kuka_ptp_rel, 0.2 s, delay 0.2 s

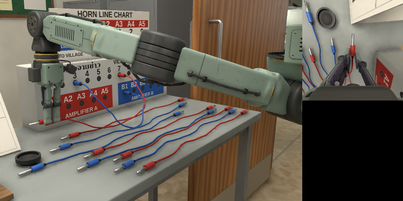R joints -64 108 89 63 -103 -99 -85, 762 331 76, -1 5 -100, 100 -9 -2, 12. Torso joints 547. Base. Camera 31 767 324, 62 -74 -25, -77 -64 -1

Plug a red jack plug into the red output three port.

PTP_REL {A1 2.00, A2 2.41, A3 -0.58, A4 -0.81, A5 -0.89, A6 -3.25, A7 6.48}
GRIP(0.4)
SET_torso({t1 -0.9})
